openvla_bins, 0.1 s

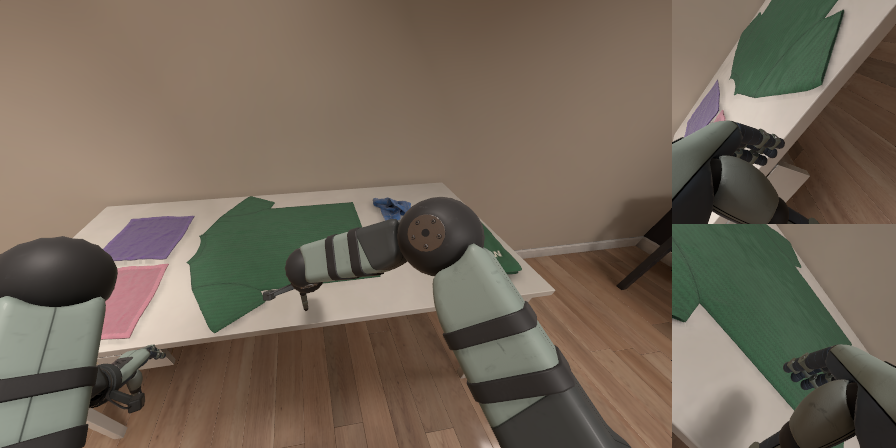R -85 183 660, 0 79 61, -15 -60 78, 81, tips 13 -10 103, 18 89 104, 3 90 105, -11 90 102. L -418 347 544, -1 80 60, 15 60 -79, 81, tips 13 10 103, 18 -89 104, 3 -89 105, -11 -90 102. Base. Head -9 37. Camera 1470, 0 -79 -61

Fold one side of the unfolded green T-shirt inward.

131 127 130 128 128 128 255 128 129 128 128 127 128 128 126 128 128 126 128 129 127 130 128 128 128 255 128 127 128 128 129 128 128 130 128 128 130 128 128 128 128 128 128
